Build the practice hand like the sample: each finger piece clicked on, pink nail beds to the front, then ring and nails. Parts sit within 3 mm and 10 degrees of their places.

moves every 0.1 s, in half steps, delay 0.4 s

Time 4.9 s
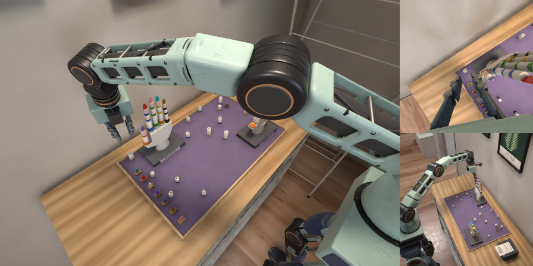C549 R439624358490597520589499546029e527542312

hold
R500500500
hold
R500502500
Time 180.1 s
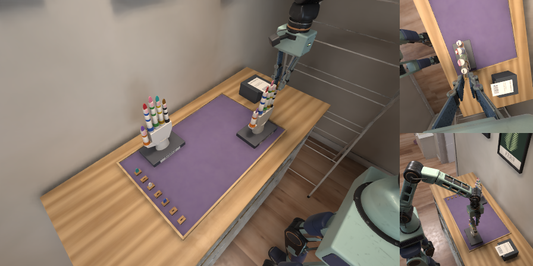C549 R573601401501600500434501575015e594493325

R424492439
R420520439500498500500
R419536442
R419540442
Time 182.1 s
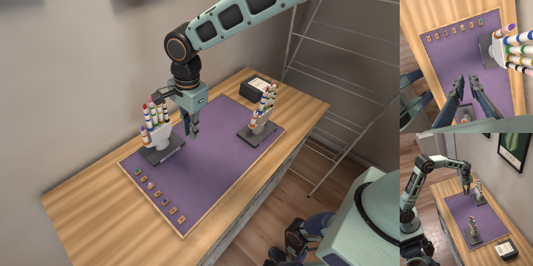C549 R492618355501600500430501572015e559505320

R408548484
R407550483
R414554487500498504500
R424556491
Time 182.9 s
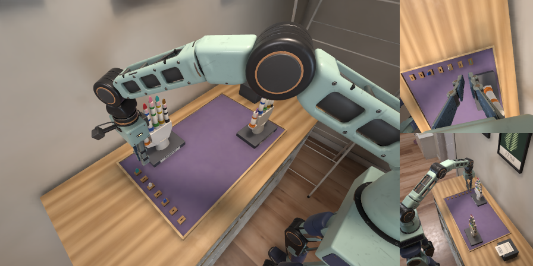C549 R452639346501600500429501571015e530540320

hold
R498512501
R498524501
R500528500
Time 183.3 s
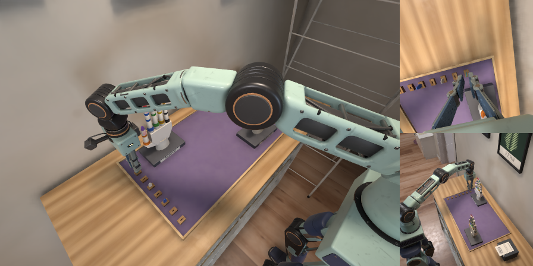C549 R445647345501600501429500571015e525553319

R500522500
R500516500
R500510500
hold
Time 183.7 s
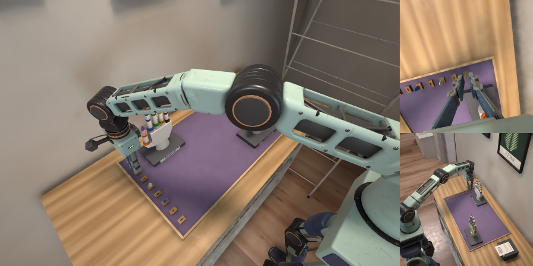C549 R445650345500600501429500571015e525555319

hold
hold
R500500500500500500485
hold
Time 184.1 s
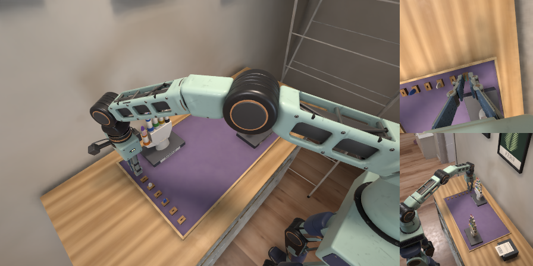C549 R445653345500600501429500570015e525557320

hold
hold
hold
hold
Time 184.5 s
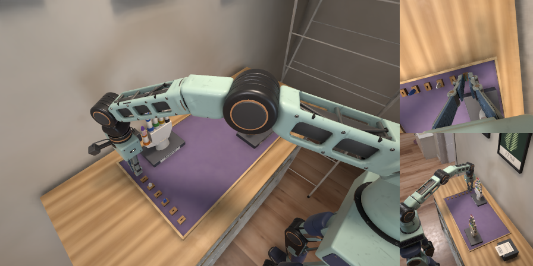C549 R445653345500600501429500570009e525557320

R500480500
R503456501
R513428506
R526412512
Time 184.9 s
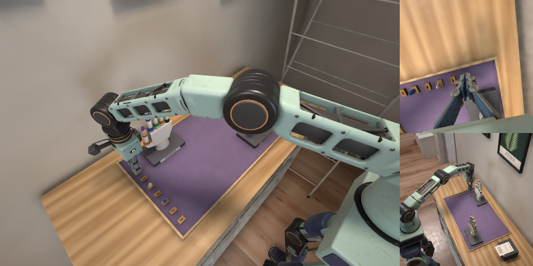C549 R445653345500600501429500570001e525557320

R539402518
R549406521499502498500
R554412523
R563420525
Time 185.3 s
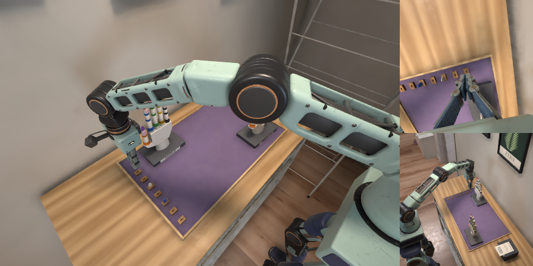C549 R447642346500600501429499570001e526550320

R576436531
R584454537
R589462541499502498500
R591462540
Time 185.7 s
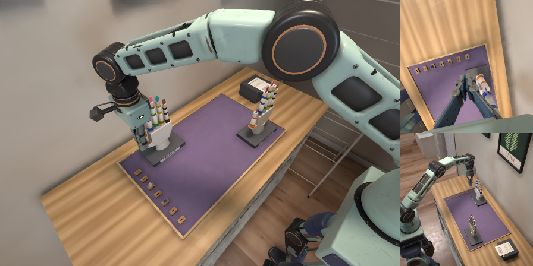C549 R458622351500600501430499571001e536530321

R594462541e561446495
R593466539
R593464539501502497500
R591464540
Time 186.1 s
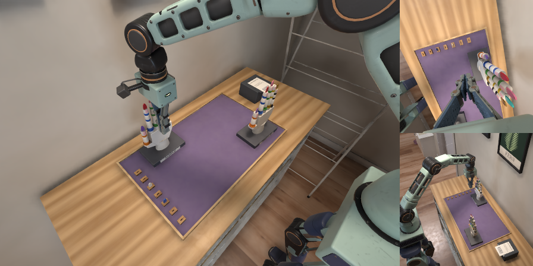C549 R476611358500600500430499572001e550514323

R591464540
R591466540
R594464541500502500500
R593464539
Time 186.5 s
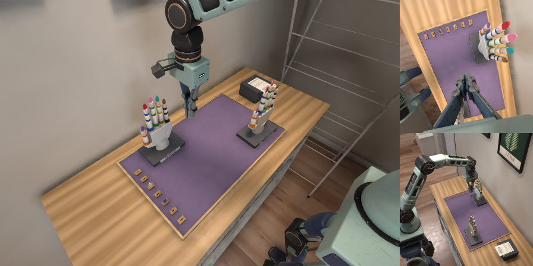C549 R497603367500600501431499572001e564502322

R593464539
R592466542
R592466542499502498500
R592466542
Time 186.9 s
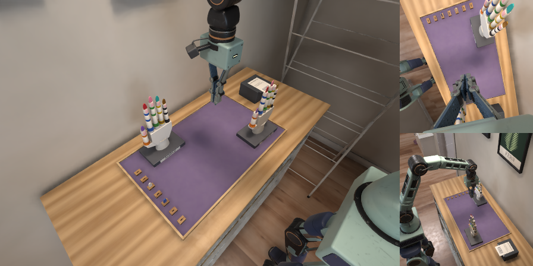C549 R517595376499600501432499573001e577495320

R594466541
R593466539
R593470539
R588480539501502497500
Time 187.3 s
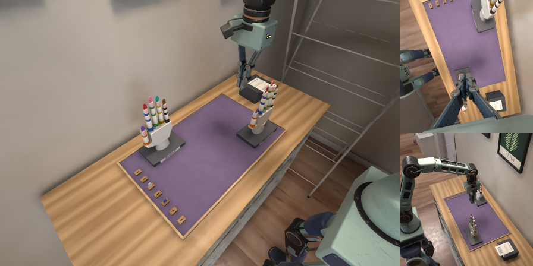C549 R538588384499600500432499574001e587491317

R572508533
R547534523
R524544511
R508538502
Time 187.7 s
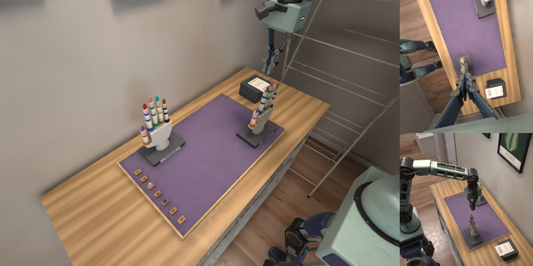C549 R559581393500600500432500574001e594489316

R500520500
hold
hold
R500514500
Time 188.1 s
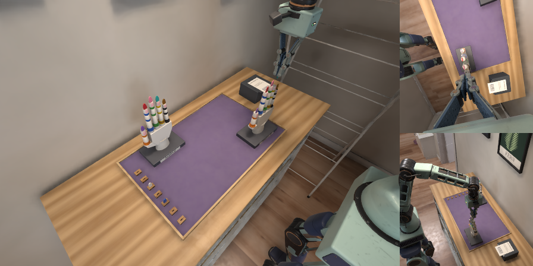C549 R568588397500600500433500574001e596490318

R499528498
R499526498
R500514500
R500508500
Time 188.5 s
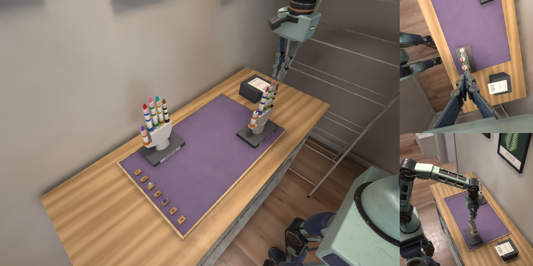C549 R568589397501600500433500574001e596490319

R500510500
hold
R500502500
hold
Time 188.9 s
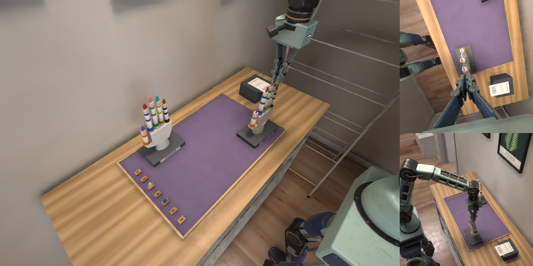C549 R568594397501600500433500574001e595490320

hold
R500504500
R500508500
hold
R500502500500500500510
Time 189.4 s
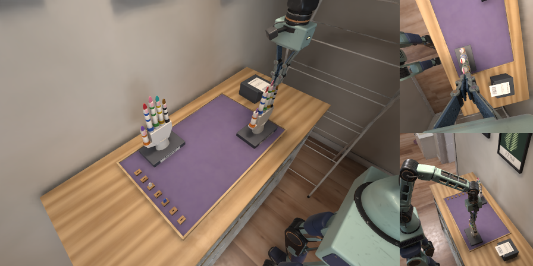C549 R568595397501600500433500574001e595491321

R500502500500500500509
hold
hold
R500496500
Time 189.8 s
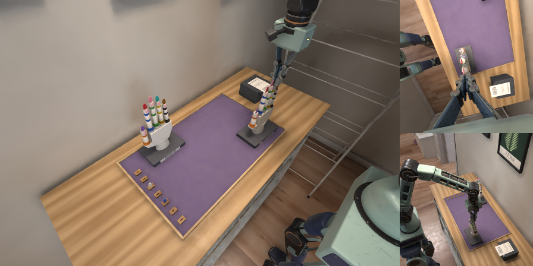C549 R568596397501600500433500574001e595491321

R500482500
R499464498
R504442491
R510428478500500500540
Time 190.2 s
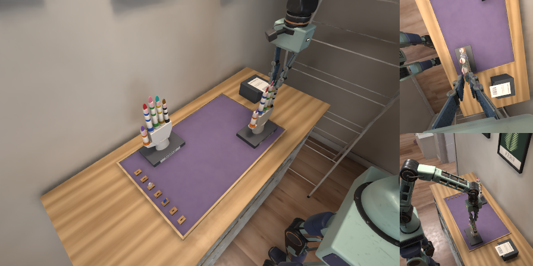C549 R568596397501600500433500574015e594491321

R521432454500500500540
R530442434498500501540
R533456425498500501534
R530470432
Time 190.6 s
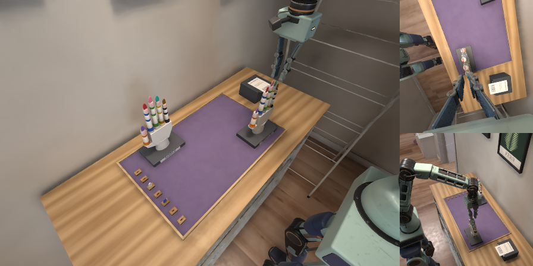C549 R568587395500600500433500574015e596489318

R521494451
R510512475
R503512493
R501504497
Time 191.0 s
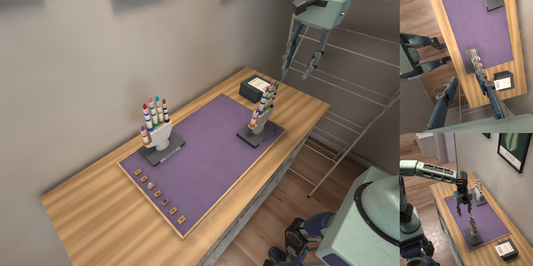C549 R574575381499600501433499574060e603485303

hold
R500500500
hold
hold
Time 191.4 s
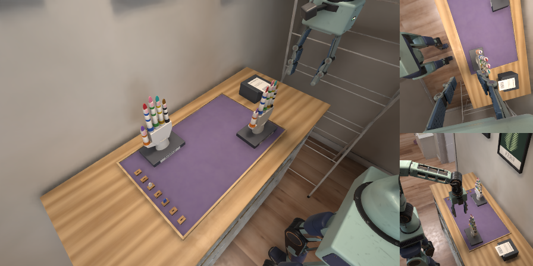C549 R576576376500600500433500574060e606484296

hold
hold
hold
hold
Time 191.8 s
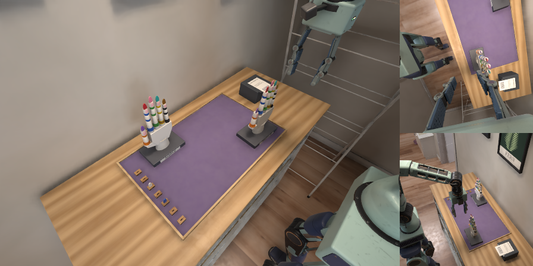C549 R576576376500600500433500574060e606484296

hold
hold
hold
hold
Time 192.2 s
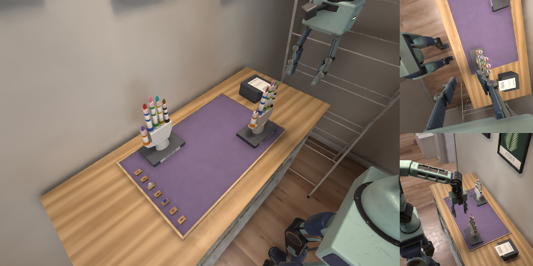C549 R576576376500600500433500574060e606484296

hold
hold
hold
hold
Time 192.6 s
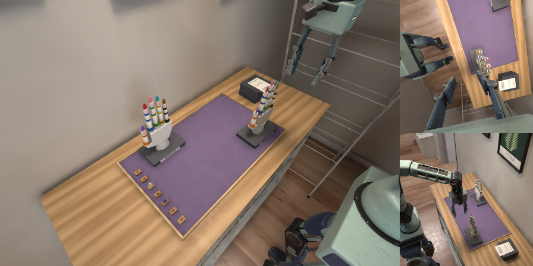C549 R576576376500600500433500574060e606484296

done
